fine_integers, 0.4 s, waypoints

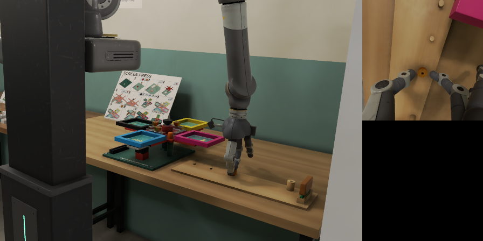R 472 -237 842, 0 0 -100, 98 22 0, 34, tips 0 -30 176, 30 124 157, 0 28 178, -30 125 157. Base. Camera -595 -775 1267, 79 57 -22, 59 -80 5
47242,-23743,84157,-19637,-24462,-33,3445,0,-2995,17624,3034,12430,15704,0,2779,17802,-3034,12468,15680,0,0,0

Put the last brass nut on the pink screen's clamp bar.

47347,-23713,83246,-19654,-24499,-50,3212,0,-2738,17622,3034,12400,15696,0,2584,17799,-3034,12474,15673,2,1,4
